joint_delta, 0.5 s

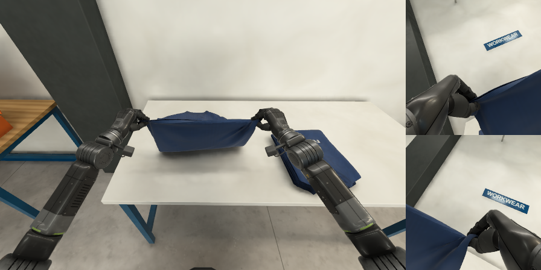R joints 21 36 -20 104 -156 20 -152, 591 -205 282, 72 37 -58, 61 6 79, 0, tips 16 39 125, 21 50 126, 5 48 125, -12 47 122, -28 49 109. L joints 18 34 -13 103 37 -20 12, 591 223 280, 73 -37 -58, -61 6 -79, 0, tips 15 -38 125, 20 -51 126, 4 -48 126, -13 -47 121, -28 -48 110. Torso joints 388. Base. Head 0 43. Camera 75 0 686, 73 0 -68, 0 -100 0

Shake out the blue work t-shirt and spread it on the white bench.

R349481548548444439495500t503532485i498481491m500492496r500501500l500500500 L357503524545475580490500t503467484i499520491m501508495 B500500500
